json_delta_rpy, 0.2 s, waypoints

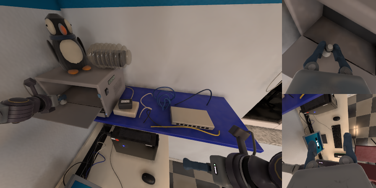R 350 -125 704, 28 29 -92, 6 -96 -28, 72. L 506 482 711, 83 30 -46, 33 -94 0, 16. Base. Camera 244 18 1010, 77 16 -62, 21 -98 0

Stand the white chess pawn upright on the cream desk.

{"right": {"rotation": {"roll": -0.1, "pitch": 0.0, "yaw": -0.1}}, "left": {"position": {"x": -36.2, "y": -26.7, "z": 3.4}, "rotation": {"roll": -0.1, "pitch": 0.5, "yaw": -5.0}, "grip": 0.00}, "base": {"forward": -0.3, "left": 0.1, "turn_left": 0.0}}
